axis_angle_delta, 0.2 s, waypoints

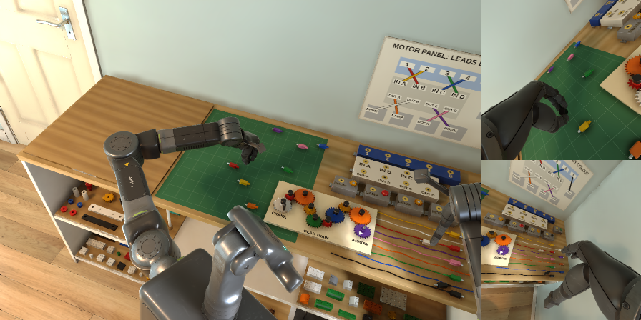R 565 -215 324, 0 0 -100, 100 0 0, 96, tips 15 -12 123, 21 106 124, 4 106 125, -13 107 122, -28 104 102. L 549 389 98, -1 0 -100, -98 -22 1, 11, tips 15 -33 124, 24 -58 125, 6 -60 125, -10 -43 56, -22 -42 51. Base. Camera -156 -222 1058, 51 47 -72, 71 -71 4

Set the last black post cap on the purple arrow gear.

right position: 0.0 0.0 0.0; rotation: 0.90 -0.44 0.00 0.1
left position: 5.1 -9.9 -0.1; rotation: -0.01 -0.04 -1.00 14.5; gripper: 0.0; thumb: 0.1 -0.7 -0.2; index: -0.1 0.3 -0.1; middle: -0.1 0.3 -0.1; ring: 0.0 0.0 0.0; little: 0.1 0.1 0.1
base: 0.0 0.0 0.0
